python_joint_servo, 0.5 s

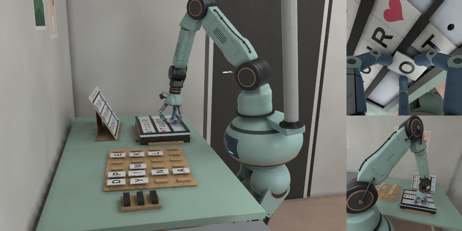R joints 51 32 123 35 20 91, 266 -320 57, 13 1 -99, -99 -8 -13, 42, tips 0 -30 133, 25 13 132, -25 13 132. Torso joints 290. Base. Camera 612 1329 541, -20 -94 -26, -98 21 0
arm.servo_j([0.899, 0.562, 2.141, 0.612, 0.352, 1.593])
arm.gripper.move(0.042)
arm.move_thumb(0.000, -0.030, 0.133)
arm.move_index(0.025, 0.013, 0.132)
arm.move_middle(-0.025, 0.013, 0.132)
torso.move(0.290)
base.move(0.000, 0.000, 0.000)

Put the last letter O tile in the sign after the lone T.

arm.servo_j([0.966, 0.571, 2.042, 0.505, 0.439, 1.672])
arm.gripper.move(0.027)
arm.move_index(0.020, 0.012, 0.130)
arm.move_middle(-0.020, 0.012, 0.130)
